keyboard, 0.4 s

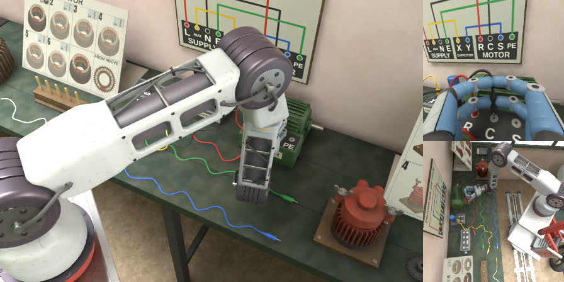R 136 831 798, 23 0 97, 97 1 -23, 0, tips 18 -7 131, 18 5 131, -18 10 129, -18 -11 129. Base. Camera 965, -2 76 65, 100 2 0

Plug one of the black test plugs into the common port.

> f14 w1
